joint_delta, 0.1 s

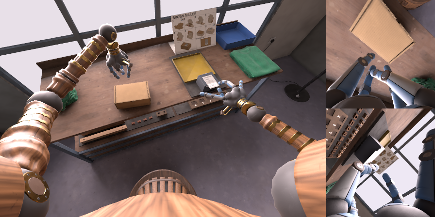R joints 97 63 -123 112 -21 -10 76, 682 -387 156, 89 31 -32, 31 9 95, 23, tips 0 -22 179, 143 0 160, 0 21 179, -146 0 157. L joints 37 59 -69 83 56 -103 42, 772 239 185, 0 0 -100, -99 -12 0, 0, tips 0 -28 160, 32 -5 189, -1 -37 190, -32 -3 189. Torso joints 434. Base. Head -2 59. Camera 104 -4 863, 52 -2 -86, -3 -100 0

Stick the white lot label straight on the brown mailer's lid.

R508430508428467544471499t500500500i504500496m500500500r500500500 L516497504501496496498500t500499499i500500500m500502500r500500501 B500500500
